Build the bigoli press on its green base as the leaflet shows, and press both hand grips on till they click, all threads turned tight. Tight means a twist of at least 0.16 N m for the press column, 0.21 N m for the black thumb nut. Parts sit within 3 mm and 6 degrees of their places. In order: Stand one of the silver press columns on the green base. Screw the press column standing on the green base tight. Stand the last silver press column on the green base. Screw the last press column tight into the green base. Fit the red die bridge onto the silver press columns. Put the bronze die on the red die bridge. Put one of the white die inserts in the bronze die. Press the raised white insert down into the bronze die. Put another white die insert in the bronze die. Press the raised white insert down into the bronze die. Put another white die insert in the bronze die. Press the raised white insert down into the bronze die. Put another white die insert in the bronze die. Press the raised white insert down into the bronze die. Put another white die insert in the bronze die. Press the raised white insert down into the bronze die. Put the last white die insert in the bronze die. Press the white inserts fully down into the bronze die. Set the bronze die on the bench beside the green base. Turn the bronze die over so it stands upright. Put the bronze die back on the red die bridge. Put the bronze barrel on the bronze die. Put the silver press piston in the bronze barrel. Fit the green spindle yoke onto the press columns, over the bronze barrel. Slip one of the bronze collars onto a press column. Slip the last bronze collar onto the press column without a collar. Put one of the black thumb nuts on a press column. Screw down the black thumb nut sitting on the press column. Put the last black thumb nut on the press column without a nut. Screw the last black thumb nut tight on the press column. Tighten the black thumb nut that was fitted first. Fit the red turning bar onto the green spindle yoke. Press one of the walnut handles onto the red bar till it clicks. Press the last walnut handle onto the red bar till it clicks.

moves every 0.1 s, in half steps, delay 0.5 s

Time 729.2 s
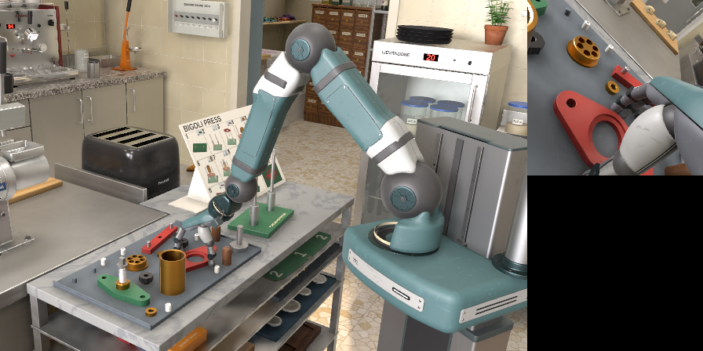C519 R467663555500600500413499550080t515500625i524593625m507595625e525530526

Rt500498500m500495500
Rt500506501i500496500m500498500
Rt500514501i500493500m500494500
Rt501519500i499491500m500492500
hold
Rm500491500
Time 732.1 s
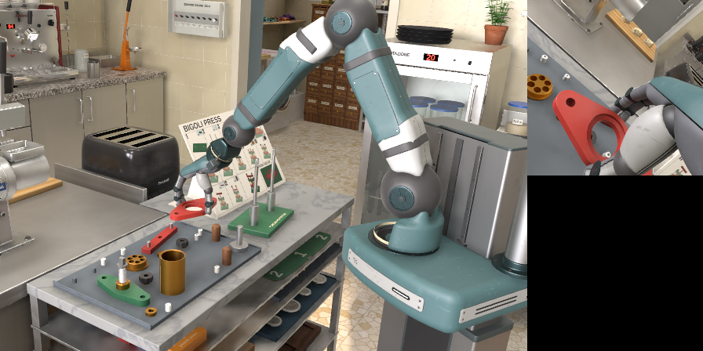C519 R464632564500600500416500554070t515504625i524589626m507589625e542516519

B452499518
B446499518
B441499519
B437499522
B434499524
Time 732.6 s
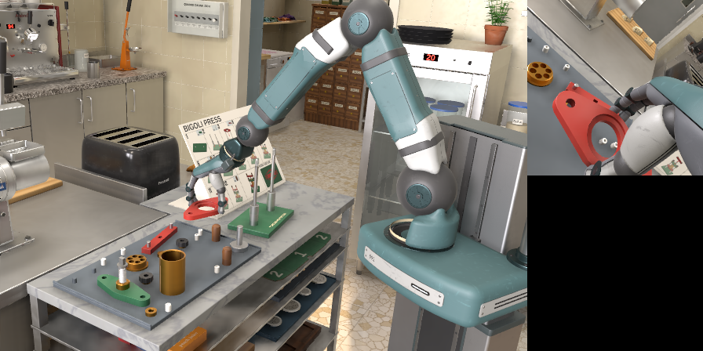C519 R473632566500600500414500551070t514504625i524589626m507589625e551516523

Rt501516500 B431498525
B431498525
B431498524
B433499523
R499498498 B435499522
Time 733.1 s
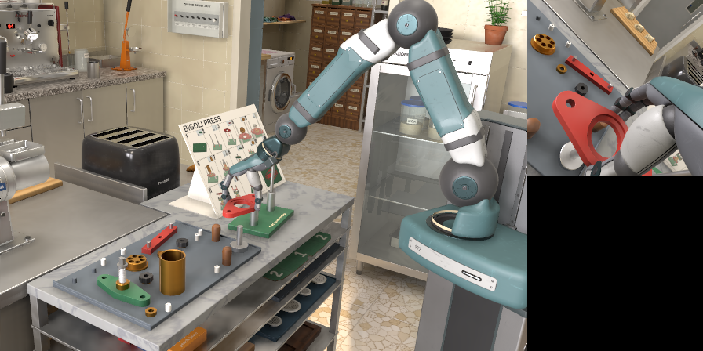C519 R496632573500600500410500544070t514504625i524589626m507589625e576516536

B438499522
B442499521
R500496500 B449499519
B456499516
R497498499 B462499513
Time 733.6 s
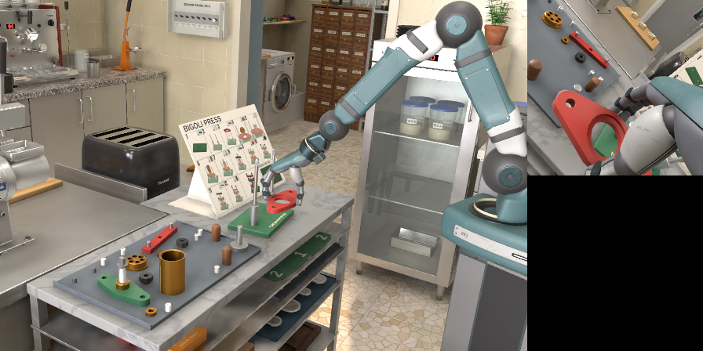C519 R522632584500600500407500536070t515504625i524589626m507589625e605516554

B470499510
B478500507
B487500504
hold
hold
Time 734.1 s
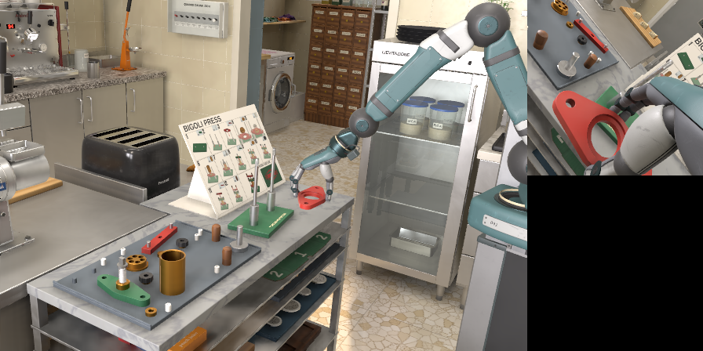C519 R541632594500600500404500528070t515504625i524589626m507589625e627516571

hold
hold
R503496501
Rt502516500i500491500
hold
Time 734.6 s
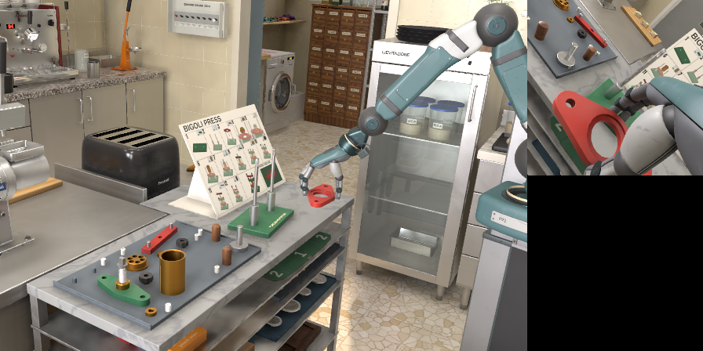C519 R546632597500600500404500527070t515504625i524589626m507589625e634516577

hold
hold
E510496
E534487
E561476
